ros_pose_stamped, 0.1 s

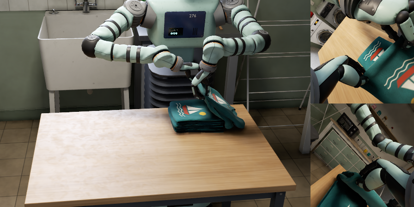R 394 11 159, 0 41 -91, 0 91 41, 4, tips 13 34 103, 18 50 104, 3 50 105. L 520 10 158, 0 41 -91, 0 91 41, 3, tips 12 -32 104, 17 -48 105, 3 -48 105. Base. Camera 2077 -398 941, -88 12 -46, 13 99 2
right_pose: {position: {x: 0.3939, y: 0.0110, z: 0.1592}, orientation: {x: 0.002, y: 0.978, z: 0.209, w: 0.001}}
right_gripper: {position: 0.0040}
right_thumb: {thumb_x: 0.0133, thumb_y: 0.0336, thumb_z: 0.1027}
right_index: {index_x: 0.0175, index_y: 0.0499, index_z: 0.1043}
right_middle: {middle_x: 0.0032, middle_y: 0.0505, middle_z: 0.1050}
left_pose: {position: {x: 0.5204, y: 0.0102, z: 0.1579}, orientation: {x: 0.002, y: 0.978, z: 0.207, w: 0.001}}
left_gripper: {position: 0.0031}
left_thumb: {thumb_x: 0.0123, thumb_y: -0.0322, thumb_z: 0.1037}
left_index: {index_x: 0.0167, index_y: -0.0482, index_z: 0.1049}
left_middle: {middle_x: 0.0029, middle_y: -0.0477, middle_z: 0.1047}
base: {forward: 0.0000, left: 0.0000, turn_left: 0.000}

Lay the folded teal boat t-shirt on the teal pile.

right_pose: {position: {x: 0.3938, y: 0.0009, z: 0.1504}, orientation: {x: 0.002, y: 0.975, z: 0.220, w: 0.000}}
right_gripper: {position: 0.0000}
right_thumb: {thumb_x: 0.0140, thumb_y: 0.0441, thumb_z: 0.0987}
right_index: {index_x: 0.0170, index_y: 0.0424, index_z: 0.1016}
right_middle: {middle_x: 0.0036, middle_y: 0.0457, middle_z: 0.1028}
left_pose: {position: {x: 0.5205, y: -0.0003, z: 0.1494}, orientation: {x: 0.002, y: 0.975, z: 0.222, w: 0.001}}
left_gripper: {position: 0.0000}
left_thumb: {thumb_x: 0.0141, thumb_y: -0.0458, thumb_z: 0.0985}
left_index: {index_x: 0.0168, index_y: -0.0387, index_z: 0.1010}
left_middle: {middle_x: 0.0033, middle_y: -0.0434, middle_z: 0.1028}
base: {forward: -0.0001, left: 0.0001, turn_left: 0.000}
